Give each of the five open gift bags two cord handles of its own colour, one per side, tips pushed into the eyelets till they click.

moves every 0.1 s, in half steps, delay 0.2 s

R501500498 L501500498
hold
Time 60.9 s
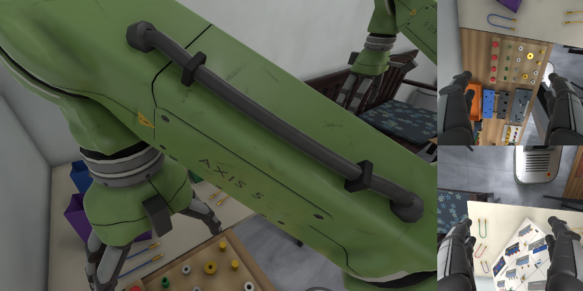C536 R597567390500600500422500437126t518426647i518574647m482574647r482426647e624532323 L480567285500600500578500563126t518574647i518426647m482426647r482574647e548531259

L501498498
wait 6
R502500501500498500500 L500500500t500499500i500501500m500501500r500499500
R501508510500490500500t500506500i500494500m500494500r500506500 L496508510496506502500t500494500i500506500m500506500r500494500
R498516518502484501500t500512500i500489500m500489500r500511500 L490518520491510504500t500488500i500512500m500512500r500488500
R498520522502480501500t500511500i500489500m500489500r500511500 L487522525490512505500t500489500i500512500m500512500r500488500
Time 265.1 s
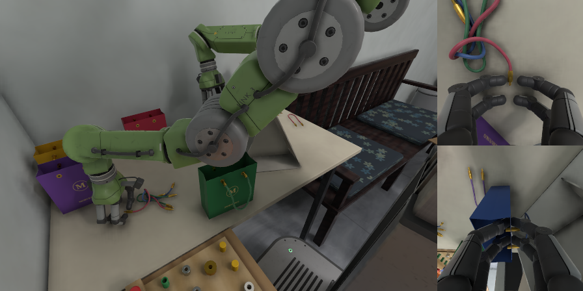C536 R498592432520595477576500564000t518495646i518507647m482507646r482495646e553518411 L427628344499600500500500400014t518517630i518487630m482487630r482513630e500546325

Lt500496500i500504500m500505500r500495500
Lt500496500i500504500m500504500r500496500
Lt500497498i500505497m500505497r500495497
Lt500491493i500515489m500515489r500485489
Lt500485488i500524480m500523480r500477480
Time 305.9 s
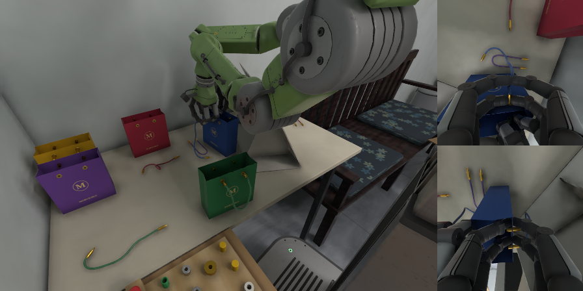C536 R498592433520595477577499564000t518496645i518508647m482509646r482497645e553518412 L484596420489598514437482575000t519508631i518495631m482491630r482509630e523545342

L501500498t500480483
hold
Rt500511495i500481491m500484493r500516492 Lt500481484i500528475m500527478r500473478
Rt500504498i500493497m500494498r500506497 Lt500488489i500519483m500519485r500481485
Rt500499500i500501500m500501500r500499500 Lt500503497i500499495m500501496r500499496
Ri500501500m500501500 Lt500514500i500484499m500488500r500512500
Rt500498500i500501500m500502500r500499500 Lt500516501i500481500m500485501r500515501
Rt500498500i500502500m500502500r500498500 Li500483502m500485502r500515502
Rt500494500i500505500m500506500r500493500 Lt500504500i500492501m500493501r500507501
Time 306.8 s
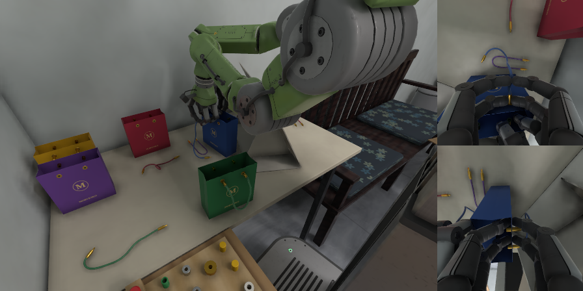C536 R498592432520595476577500564000t518494646i518510647m482510646r482494646e553518411 L483596420489598513437483575004t518512629i518492628m482489628r482511628e523545342

Rt500491500i500508499m500507500r500489500 Li500498500m500498500r500501500
Ri500505499m500505500r500491500 Lm500501500r500499500
Ri500503500m500502500
Rt500498500
hold
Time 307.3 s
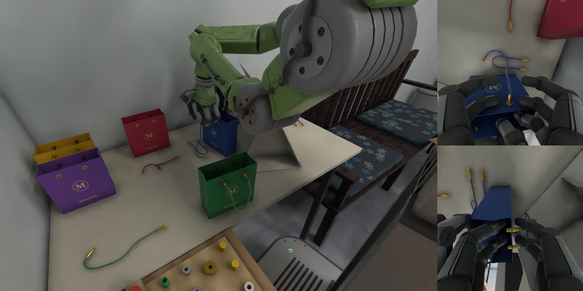C536 R498593432520595476577500564015t518485646i518516646m482517646r482485646e553519411 L483596420489598513437482575031t518523631i518477630m482476630r482523630e523545342

Rt500499501
hold
R503496499 L501496498
R503486499r500500501 L499480490
R505476496 L494470475501496498500
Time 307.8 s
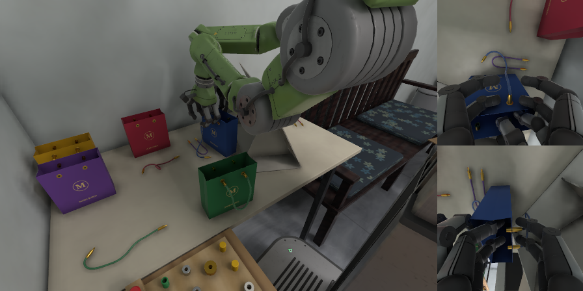C536 R498593432520595476577500564018t518483647i518517647m482517646r482483646e553519411 L483596420489598513437482575030t518523631i518477630m482477630r482523630e523545342

R514468485 L490486444507482493500
R525468471 L492516412511470490500
R537478457 L502548400507478493500
R543494451498500499500 L511574408499496497500
R537514460 L516590441491510499500
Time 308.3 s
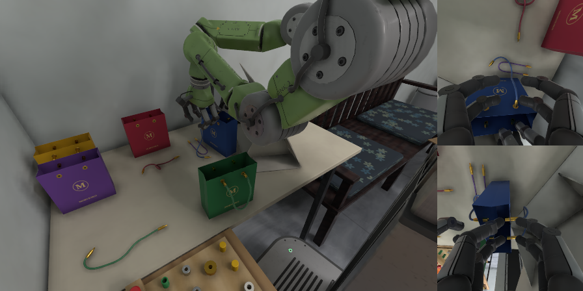C536 R500587430519595476577500564018t518483647i518517647m482517646r482483647e557519409 L481594409491598517428482567030t518523631i518477630m482477630r482523630e525547333

R526530474 L515592476487518501500
R511532490 L510574504486522500500
R503526499 L503554514487522499500
L499532513489514498500
R504502498 L500518507494508498500
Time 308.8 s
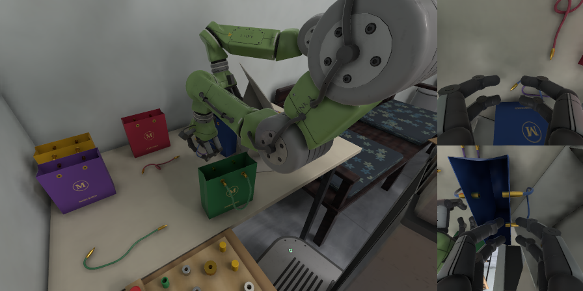C536 R508590421520595476577500564018t518483647i518517647m482517646r482483647e565524403 L484616396494599510433488573030t518523631i518477630m482477630r482523630e529551325

L502506501
hold
hold
hold
hold
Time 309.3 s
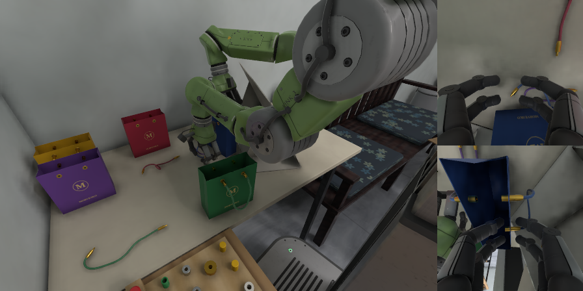C536 R508592421520595476577500564018t518483647i518517647m482517646r482483647e565525403 L484621398496600505439493579030t518523631i518477630m482477630r482523630e527550329

R500500500
hold
Rt500506500i500495500m500495500r500506500 L502500501t500495500i500505500m500505500r500495500
L500504507498502503500
Rt500506500i500494500m500495500r500506500 L497510512498504506500r500495500
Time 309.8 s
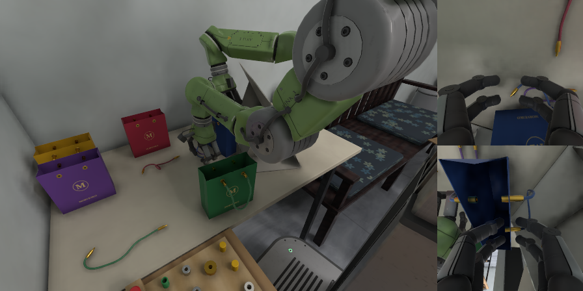C536 R508592421520595476577500564018t518483647i518517647m482517646r482483647e565525403 L484621398496600505439493579030t518523631i518477630m482477630r482523630e527550329

Rt500506500i500494500m500495500r500506500 L496516514498506506500t500497500i500504500m500503500r500497500
Rt500506500i500494500m500495500r500506500 L497518512500506504500t500500499i500503499m500503499r500497499
Rt500505500i500494500m500495500r500506500 L498518511500504504500t500494496i500512494m500512494r500488494
Rt500501499i500495499m500495500r500504499 L498516506t500500499i500502500m500502500r500498500
Rt500504498i500494497m500496498r500505497 L502512501t500494497i500509496m500509496r500491496
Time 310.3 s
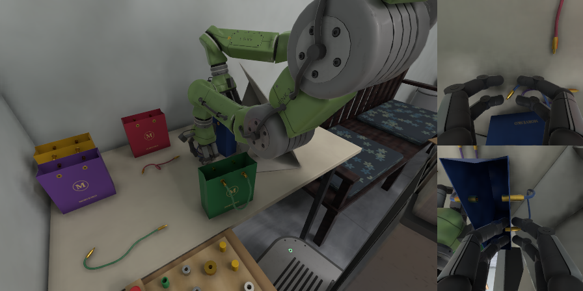C536 R508592421520595476577500564001t518493647i518509647m482510647r482492647e565525403 L483624401492600504442492581018t518517630i518483630m482483630r482517630e526550332

Rt500511495i500486493m500488494r500514493 L503508499t500502502i500495503m500494503r500506503
Rt500516492i500479489m500480489r500522488 L501508498i500495503m500494504
Rt500517491i500477487m500478488r500523487 L501508498m500491506r500508504
R502500501 Lt500501501m500491506r500503501
R502502501 Lm500490507
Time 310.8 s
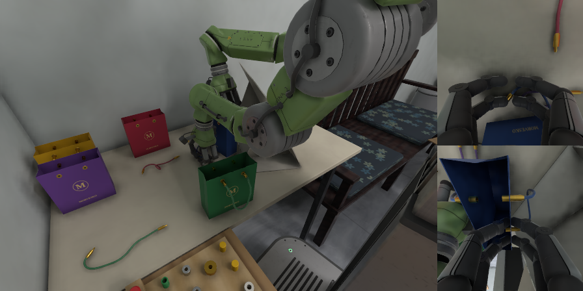C536 R508592421520595476577500564000t518495647i518507647m482508646r482495646e565525403 L482627402491599505443491581013t518516629i518487629m482489626r482514629e525550333

Lm500489507
Lm500488508
Lm500488508
Lm500495503
Lm500497503
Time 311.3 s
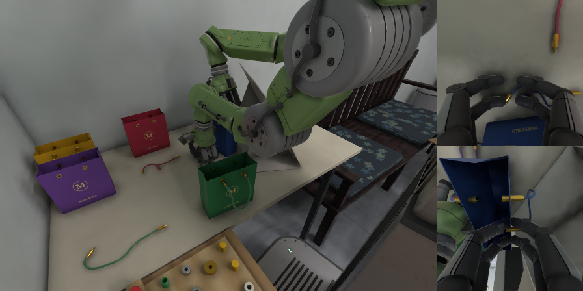C536 R508592421520595476577500564000t518495646i518507646m482507646r482495646e565525403 L482628402491600505443491581017t518517630i518484631m482483630r482516630e525550333

L503502495497500501500t500495500i500505500m500504501r500496500
L505500492496500500500m500505500
L504500493497500498500i500505500m500505500r500496500
L500500496498500499500t500497500i500505500m500505500r500495500
L499500497t500497500i500505500m500505500
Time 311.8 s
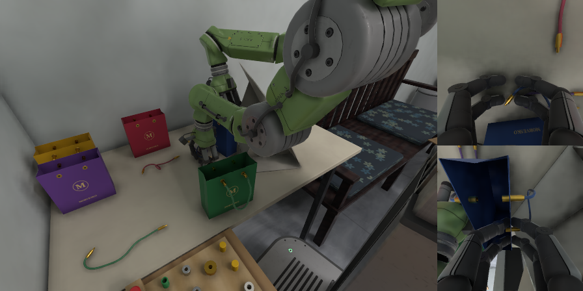C536 R508592421520595476577500564000t518495646i518507646m482507646r482495646e565525403 L483628401492600503443493582010t518513630i518487631m482485631r482514630e525550333

L501500498t500497500i500505500m500505500r500495500
Lt500496500i500505500m500499500r500501500
Lt500496500
L503502499t500496500m500499500
Lt500500499i500503498m500503499r500496499
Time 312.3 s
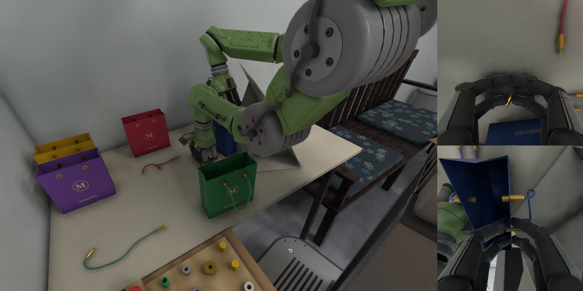C536 R508592421520595476577500564000t518495646i518507646m482507646r482495646e565525403 L483628401492600502443494582000t518508631i518494631m482490631r482510631e525550334

Lt500500498i500504497m500504499r500495498
Lt500499498i500505497m500504499
L499498494497508501500r500496499
L497494486493524503500
L495492478491542504500
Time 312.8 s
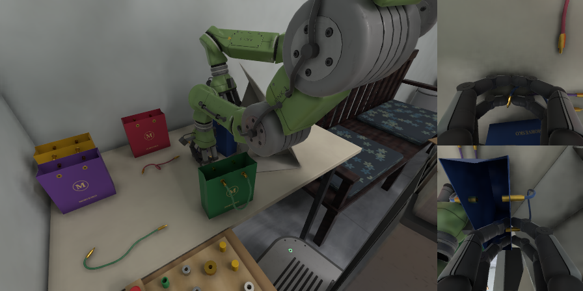C536 R508592421520595476577500564000t518495646i518507646m482507646r482495646e565525403 L483628401492600502443494582000t518508630i518495631m482490630r482510630e525550334

L493490474491560504500m500503499
L490488475492570505500
L493492477495574504500
L494494484498574503500
L496498488497574501500
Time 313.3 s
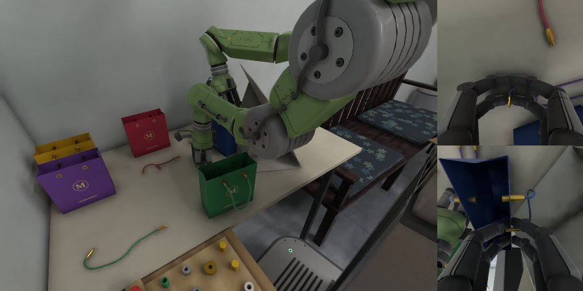C536 R508592421520595476577500564000t518495646i518507646m482507646r482495646e565525403 L481626396490599499482499598000t518508630i518495631m482490630r482509631e526550331

L498498492498574499500i500503498
L501500491499576497500t500499499
L500502493499576497500
L500502493498574496500
L503504492495574497500
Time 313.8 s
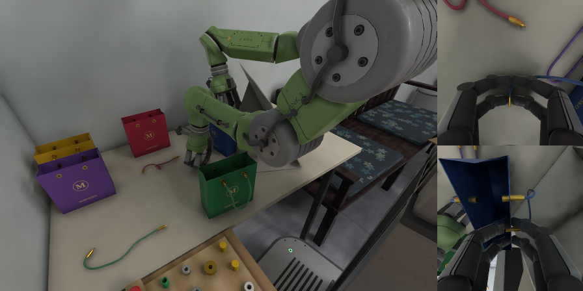C536 R508592421520595476577500564000t518495646i518507646m482507646r482495646e565525403 L480626393491599505549500587000t518508630i518495631m482490630r482509631e528550326

L506504494495574497500
L509504494493574496500t500492495i500512491m500513492r500487492
L509504494492574497500t500489493i500515489m500516490r500485490
L508506495492568497500i500515490r500484490
Rm500478488r500521489 L507504497494554498500t500490494i500516490m500517489r500483489
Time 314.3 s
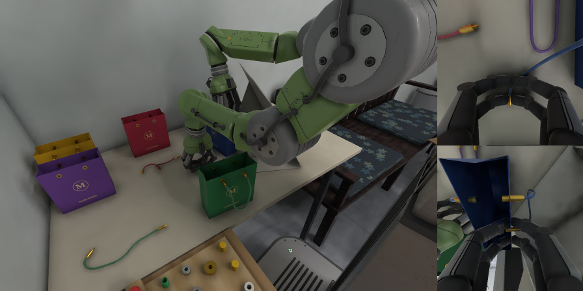C536 R508592421520595476577500564000t518495646i518507646m482507646r482495646e565525403 L481627391498600505593500536000t518508630i518496630m482491630r482509631e527549327

L506502499496536500500i500516489r500482488
Lt500489493i500517488m500518488
Li500518488m500519488r500481487
Lt500488492i500518487m500520487r500480486
Li500519486m500520486
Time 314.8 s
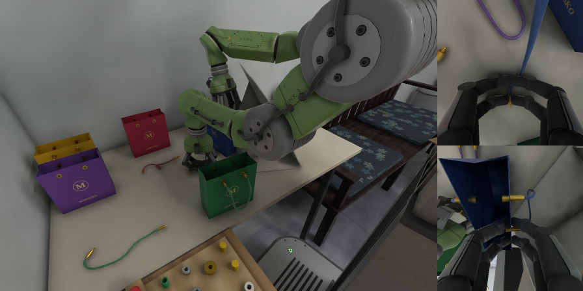C536 R508592421520595476577500564000t518495646i518507646m482507646r482495646e565525403 L482628390500600500600500495000t518507629i518496629m482491630r482509630e526548329

Lt500487491i500520485m500521485r500479485
Lr500478484
Lt500489492i500517487m500519486r500481486
Lt500498497i500505495m500508494r500491494
Lt500509502i500490500m500495499r500505499
Lt500513503i500485501m500490500r500510500
Lt500513503i500486502m500489501r500511501
Lt500511501m500493501r500507501
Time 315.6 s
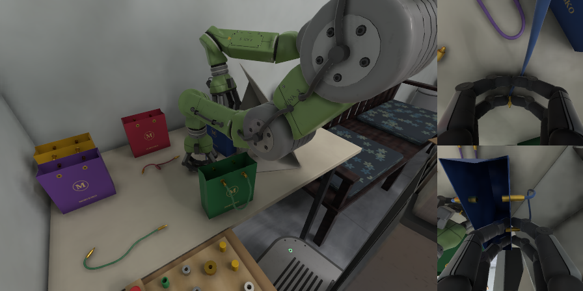C536 R508592421520595476577500564000t518495646i518507646m482507646r482495646e565525403 L482628390500600500600500495001t518510629i518493629m482489629r482510629e526549329

Lt500508502
Lt500506501
hold
Lt500502502
L502500497
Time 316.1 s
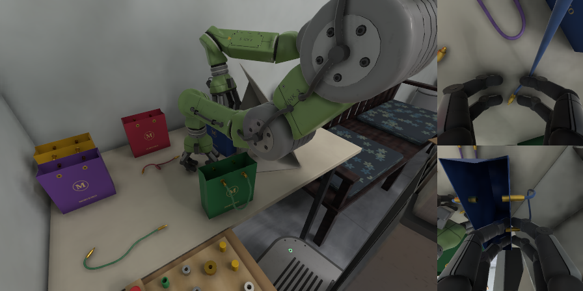C536 R508592421520595476577500564000t518495646i518507646m482507646r482495646e565525403 L482628390501600500600499495025t518522630i518481630m482481630r482519631e526548329

L502498497t500500502
Lt500499502
hold
L503502499t500499501
L502506501t500498500
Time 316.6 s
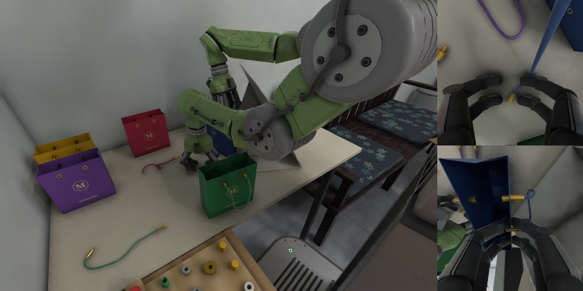C536 R508592421520595476577500564000t518495646i518507646m482507646r482495646e565525403 L482627390501600500600499495025t518522631i518481630m482481630r482519631e526548329

L500508500
L500508500t500498501
L500506500499500502500
hold
hold
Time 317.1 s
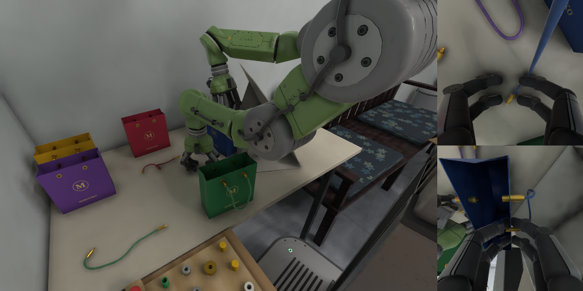C536 R508592421520595476577500564000t518495646i518507646m482507646r482495646e565525403 L482628390501600500600499495023t518520630i518481630m482481630r482519631e525548329

Lt500499502
hold
L498506499
hold
hold
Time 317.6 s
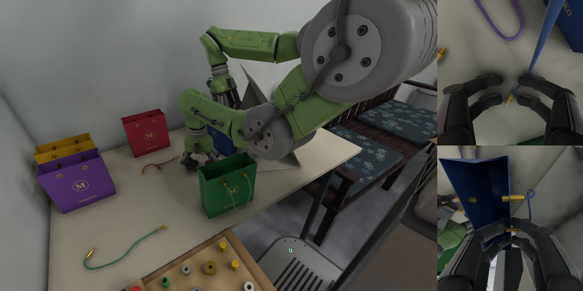C536 R508592421520595476577500564000t518495646i518507646m482507646r482495646e565525403 L482628391501600500600499494022t518519630i518481630m482481630r482519631e525548329

hold
hold
hold
hold
L500496500t500501502i500498500m500499500r500501500
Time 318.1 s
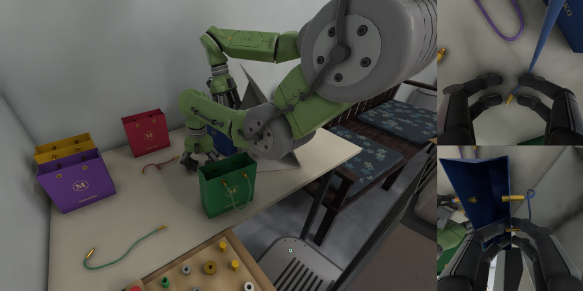C536 R508592421520595476577500564000t518495646i518507646m482507646r482495646e565525403 L482628391501600500600499494022t518519630i518481630m482481630r482519631e525548329

L503484499499500502500t500508502i500493500m500493500r500507500
L504478500t500513501i500490500m500490500r500510500
L507474500t500510499
L510476499t500504499
L508480498t500500499
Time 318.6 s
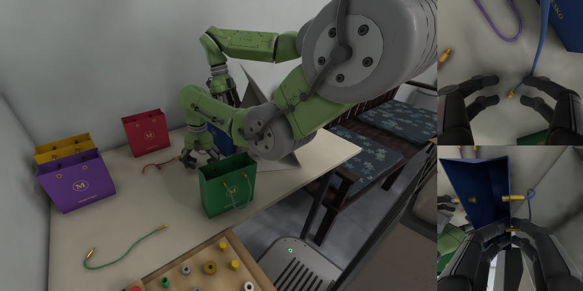C536 R508592421520595476577500564000t518495646i518507646m482507646r482495646e565525403 L482625391500600500600500494039t518528632i518474631m482473630r482526631e526548329

L506486499t500499499
L503492499
hold
hold
hold
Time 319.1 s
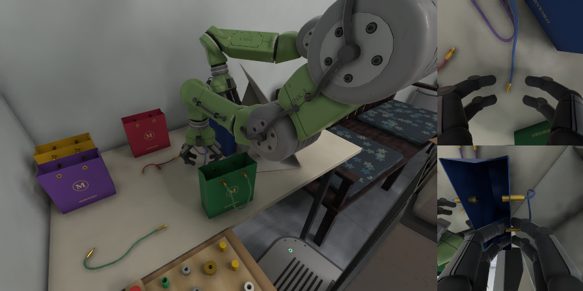C536 R508592421520595476577500564000t518495646i518507646m482507646r482495646e565525403 L484621391500600500600500494043t518530631i518471631m482470630r482529631e527548328

hold
hold
hold
hold
hold
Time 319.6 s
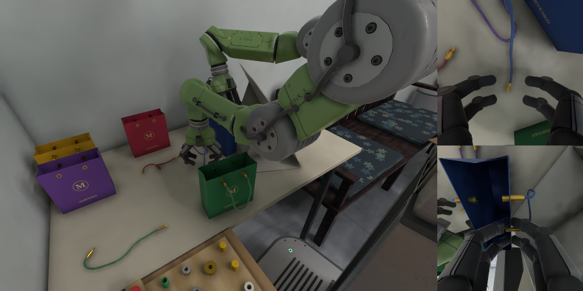C536 R508592421520595476577500564000t518495646i518507646m482507646r482495646e565525403 L484621391500600500600500494043t518530630i518471631m482470630r482529631e527548328

hold
hold
hold
hold
hold
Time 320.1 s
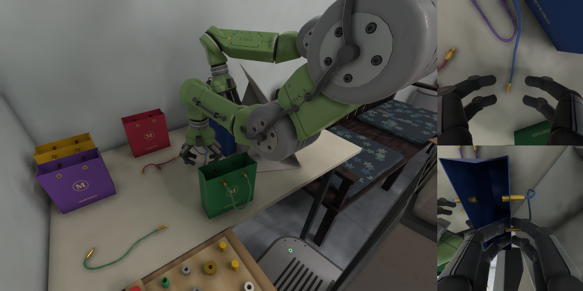C536 R508592421520595476577500564000t518495646i518507646m482507646r482495646e565525403 L484621391500600500600500494043t518530630i518471631m482470630r482529631e527548328

hold
hold
L502504501500504500500t500498500i500502500m500501500r500498500
L502508504502508501500t500494500i500505500m500505500r500495500
L502514504502510501500
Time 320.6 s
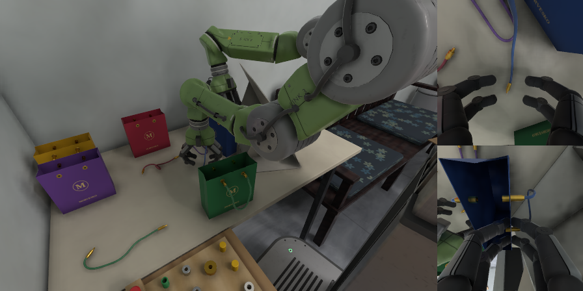C536 R508592421520595476577500564000t518495646i518507646m482507646r482495646e565525403 L484621391500600500600500494043t518530630i518471631m482470630r482529631e527548328

L502520504500512500500i500505500m500505500r500495500
L502520504500510500500t500498500i500505500m500505500r500495500
L501518503502506501500i500505500m500505500r500495500
L502516501t500498500i500505500m500505500r500495500
L503512499t500497500i500505500m500505500r500495500
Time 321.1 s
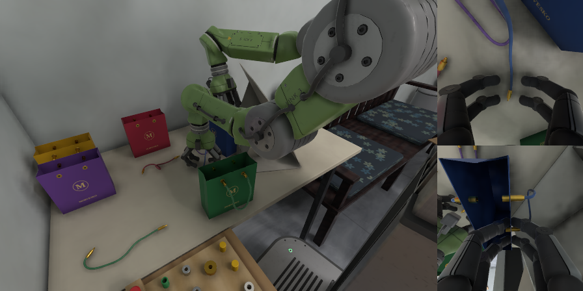C536 R508592421520595476577500564000t518495646i518507646m482507646r482495646e565525403 L484626392500600500599500485029t518523630i518478630m482477630r482522631e526548329

L503508499t500496500i500505500m500505500r500495500
L501508498t500496500i500505500m500505500r500495500
Lt500496500i500505500m500505500r500495500
Lt500496500i500505500m500504500r500495500
Lt500496500i500505500m500504500r500496500
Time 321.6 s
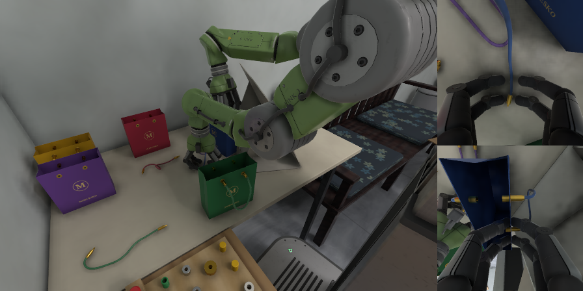C536 R508592421520595476577500564000t518495646i518507646m482507646r482495646e565525403 L484628392500600501599500485017t518518630i518485630m482485630r482515630e526548329

Lt500496501i500505501m500504501r500496501
Rt500515492m500477487 Lt500496501i500504501m500504501r500496501
Lt500496501i500505501m500504501r500496501
Lt500496500i500504500m500499500r500501500
Lt500495500
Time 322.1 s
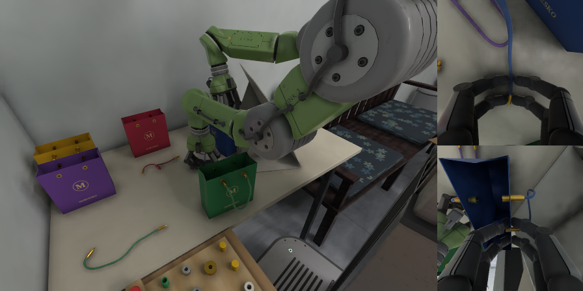C536 R508592421520595476577500564000t518495646i518507646m482507646r482495646e565525403 L484628392500600501599500485004t518512631i518492631m482490631r482510631e526548329

Lt500495500i500506500
Lt500495500
Lt500497498i500506497m500505498r500495498
L504506498497500501500t500495496i500508494m500508496r500492496
hold
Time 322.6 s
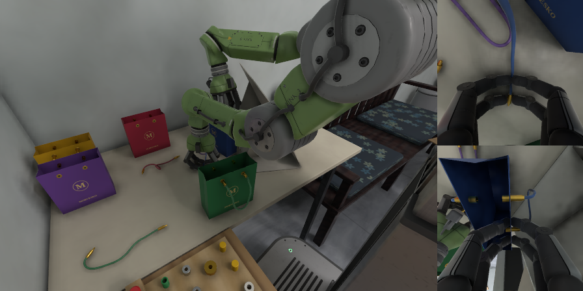C536 R508592421520595476577500564000t518495646i518507646m482507646r482495646e565525403 L483628392500600501599501485000t518509632i518494632m482489631r482511630e526548329

L504504498i500507496m500505498r500495498
L502490497m500506498
L501476498498494499500i500509495m500507497r500494497
L501458503501472498500t500494496r500493496
L501450506500448496500i500510494m500508496r500492496
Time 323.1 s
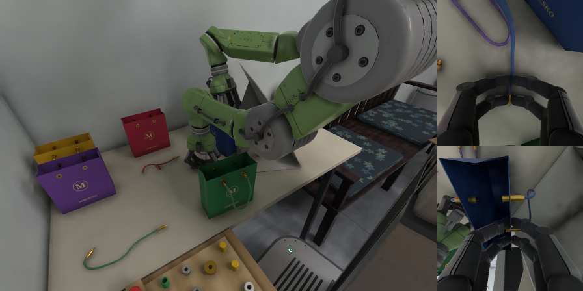C536 R508592421520595476577500564000t518495646i518507646m482507646r482495646e565525403 L484627392500600500599500485000t518509631i518494631m482491630r482509630e526548329

L500454507500430496500t500493496i500511493m500509495r500491495
L501462510502422494500i500512493r500490495
L502470508502420494500t500492495i500512492m500510494r500489494
L501470510502420494500i500513491m500511493r500489493
L501470510503418495500t500491494i500514491m500512493r500488493
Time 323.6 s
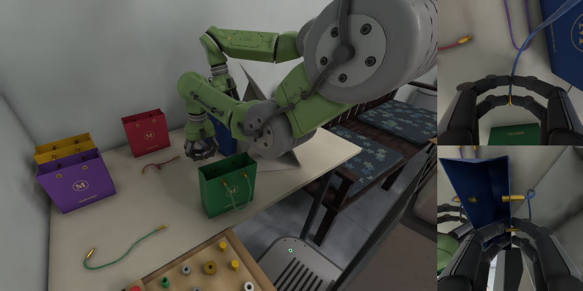C536 R508592421520595476577500564000t518495646i518507646m482507646r482495646e565525403 L484616394503600502592496540000t518509631i518495631m482491630r482509630e526547329

L500470507505418496500t500490494i500515490m500513492r500487492
L501470506504420498500
L502468508504420498500t500489493i500516489m500514491r500486491
L504470509506418499500i500517488m500515490r500485490
L504470509506418499500t500488492i500518488m500516490r500484490
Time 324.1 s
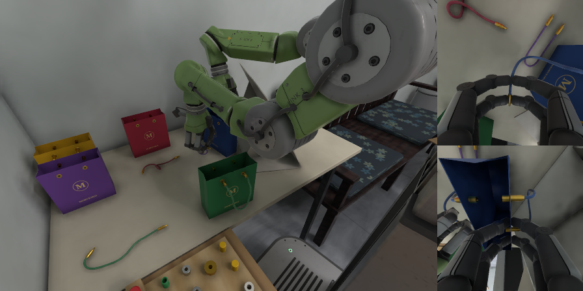C536 R508592421520595476577500564000t518495646i518507646m482507646r482495646e565525403 L483608397503600508539491591000t518508631i518495631m482491630r482509630e526547329

L502470508506420499500i500518487m500517489r500483489
L504470509506420502500t500487491i500519486
L509470513505418503500i500520486m500518488r500482488
L514472519505422503500t500486490i500521485m500519487r500481487
L521480523503446502500i500521484
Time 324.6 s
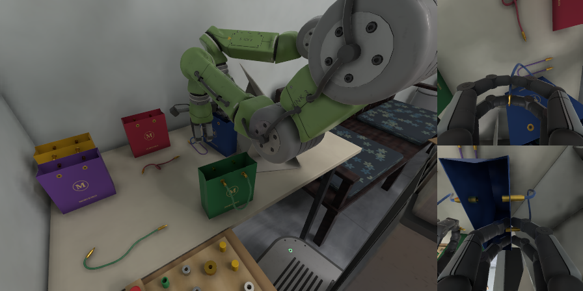C536 R508592421520595476577500564000t518495646i518507646m482507646r482495646e565525403 L484600400495599513466485593000t518508631i518495631m482491630r482509630e528548327

L524488522502470501500i500522483m500520486r500480486
L515494514t500485489m500521485r500479485
L507498504i500523482r500478485
L503500499501500498500t500484488i500524481m500522484r500478484
Lm500523483r500477483
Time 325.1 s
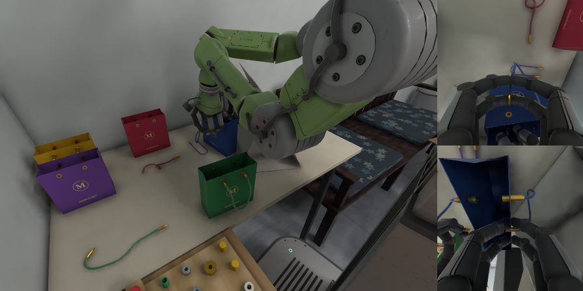C536 R508592421520595476577500564000t518495646i518507646m482507646r482495646e565525403 L487596404488599512436483575000t518508631i518495631m482491630r482509630e529548328

Lt500483488i500525480
Lt500482487i500526479m500524482r500476482
Lt500482486i500527478m500525481r500475481
Li500527477
Lt500481485i500528476m500526480r500474480
Li500528475m500527479r500473479
Lt500480484i500529474r500473478
Lm500527478
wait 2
L506498502t500479482i500531471m500529475r500471475
L513498506t500478481r500470474
L519496512501500503500i500532470m500530474
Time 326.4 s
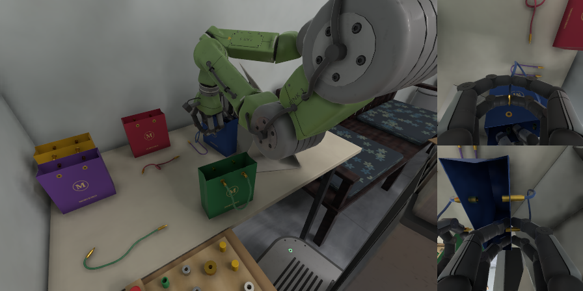C536 R508592421520595476577500564000t518495646i518507646m482507646r482495646e565525403 L488596404489599513436483575000t518508631i518494631m482491630r482509630e529548328

L520496513i500532469m500531473r500469473
L518498513t501477480m500531472r500469472
L516498512i500533468r500468471
L518498513i500533467m500532471
L519498515
